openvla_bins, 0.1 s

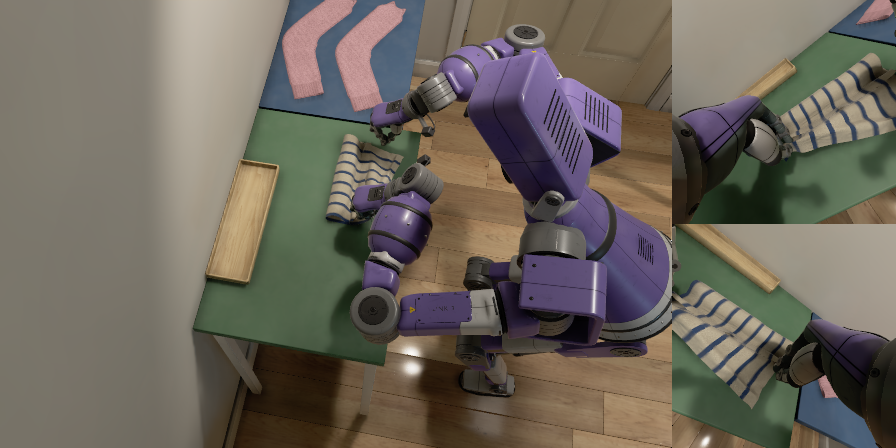R 123 -212 1591, 3 43 90, -98 -18 12, 0, tips 14 41 124, 24 48 125, 6 50 125, -10 41 64. L 80 -27 1503, 2 44 90, 98 18 -10, 0, tips 16 -42 122, 23 -55 125, 6 -53 124, -10 -43 55. Base. Camera 1402, -2 -43 -90

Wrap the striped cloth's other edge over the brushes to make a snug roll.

128 129 128 128 128 128 0 128 126 128 129 130 129 128 130 128 128 128 128 128 128 128 128 128 128 0 128 128 128 128 128 128 128 128 128 128 128 128 128 128 128
